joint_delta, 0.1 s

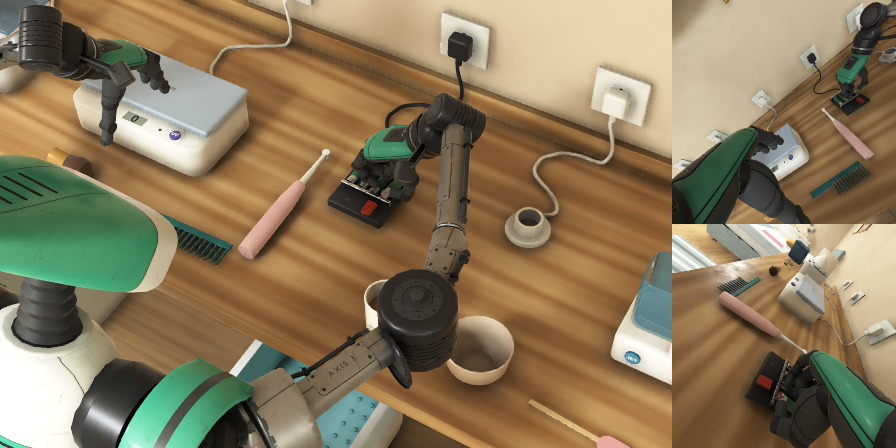R joints 114 29 -90 54 125 -76 -65, 679 -118 35, -1 0 -100, 5 100 0, 10, tips 18 29 107, 18 64 108, 6 44 73, -10 40 64, -21 40 57. L joints 119 47 -50 121 82 -115 65, 468 149 257, 0 1 -100, -100 0 0, 96, tips 15 12 123, 21 -106 124, 4 -106 125, -13 -107 122, -28 -104 102. Torso joints 86. Camera -298 -691 1296, 54 37 -76, 52 -85 -4

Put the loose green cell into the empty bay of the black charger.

R502511501521498503511496t500502499i500499499m500500501r500500501l501499503
